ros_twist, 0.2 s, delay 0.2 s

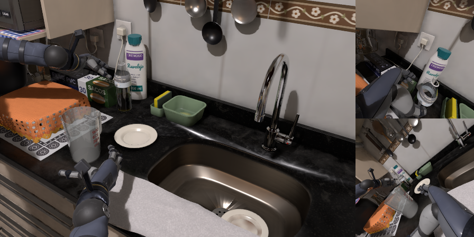R 365 209 105, -53 83 -18, 84 54 0, 96, tips 15 -26 115, 21 120 116, 4 120 117, -12 121 113, -28 117 92. L 432 651 173, 79 8 -61, 10 -99 0, 80, tips 15 -2 125, 21 -99 126, 4 -94 125, -12 -96 121, -28 -97 106. Camera 445 -491 635, 20 84 -51, 98 -21 3

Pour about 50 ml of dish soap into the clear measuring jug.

right_twist: {linear: {x: 0.022, y: 0.205, z: -0.018}, angular: {x: -0.06, y: -0.01, z: -0.01}}
right_gripper: {position: 0.096}
right_thumb: {thumb_x: 0.000, thumb_y: 0.006, thumb_z: 0.001}
right_index: {index_x: 0.000, index_y: -0.006, index_z: 0.000}
right_middle: {middle_x: 0.000, middle_y: 0.000, middle_z: 0.000}
right_ring: {ring_x: 0.000, ring_y: 0.000, ring_z: 0.000}
right_little: {little_x: 0.000, little_y: 0.000, little_z: 0.000}
left_twist: {linear: {x: 0.073, y: 0.018, z: -0.056}, angular: {x: 0.04, y: -0.15, z: -0.01}}
left_gripper: {position: 0.076}
left_thumb: {thumb_x: -0.001, thumb_y: -0.029, thumb_z: 0.004}
left_index: {index_x: 0.000, index_y: 0.000, index_z: 0.000}
left_middle: {middle_x: 0.000, middle_y: 0.016, middle_z: 0.000}
left_ring: {ring_x: 0.000, ring_y: 0.015, ring_z: 0.000}
left_little: {little_x: 0.001, little_y: 0.008, little_z: 0.002}
